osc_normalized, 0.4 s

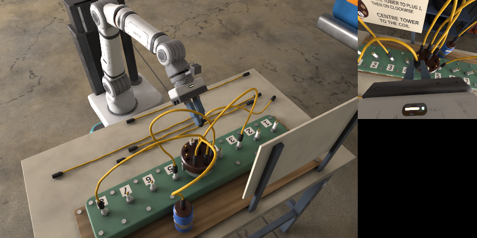R 672 44 225, 75 -5 -66, 9 -98 17, 15. Base. Camera 1095 -310 867, -55 36 -76, 57 82 -3

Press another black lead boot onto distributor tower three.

[0.232, -0.019, -0.046, 0.206, -0.260, -0.235, 0.99, 0.000, 0.000, 0.000]
